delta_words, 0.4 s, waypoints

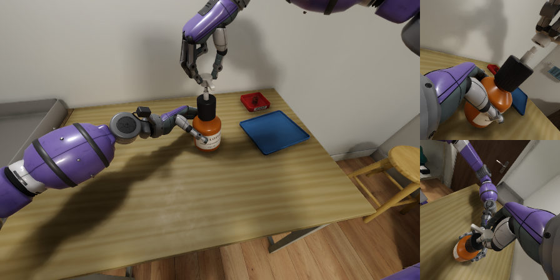R -11 177 357, 0 100 0, -94 0 -34, 23, tips 15 26 124, 24 63 125, 5 64 125, -10 43 56. L -11 343 362, 91 40 -13, -15 1 -99, 79, tips 15 6 125, 21 -87 126, 4 -88 126, -12 -87 122. Base. Head -15 48. Camera 411, 0 74 67, 100 0 0

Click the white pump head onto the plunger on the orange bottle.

R down 7 near 2 tipnear 1 tipright 1 close 15t503525492i498488496m500488495r500500500 L down 3 tipnear 1 close 15t500473503i499519498m500510498r500504500
